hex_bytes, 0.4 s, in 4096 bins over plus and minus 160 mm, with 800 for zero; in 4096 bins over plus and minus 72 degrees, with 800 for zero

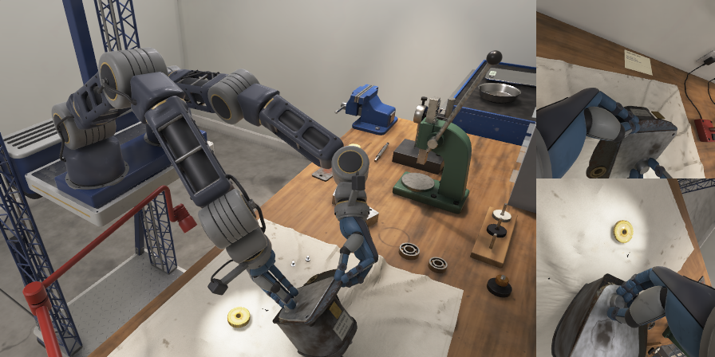R 27 598 526, 67 66 -35, -23 63 75, 21, tips 13 21 105, 18 54 105, 2 54 105, -10 49 102. L 126 545 530, -60 34 -72, -74 -58 34, 0, tips 13 -33 104, 18 -38 104, 1 -43 104, -10 -43 101. Camera 704, -1 54 84, 100 1 0

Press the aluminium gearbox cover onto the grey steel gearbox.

7E97EC6F38008008009737FD7A88048048628017FE8618028008A18008037DC732800800800FFF7C79908D481673286E7EA7958357F37D6810
